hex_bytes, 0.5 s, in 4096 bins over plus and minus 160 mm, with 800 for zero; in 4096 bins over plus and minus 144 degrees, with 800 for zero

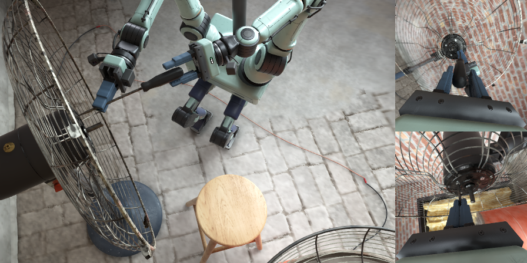R -239 710 395, -30 1 -95, 2 100 1, 5. L -64 704 485, -89 2 -46, -28 -81 51, 38. Camera 1775, 0 91 42, 100 -1 0

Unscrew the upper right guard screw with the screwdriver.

800800800800800800FFF8007FD7F97FC801B9097A
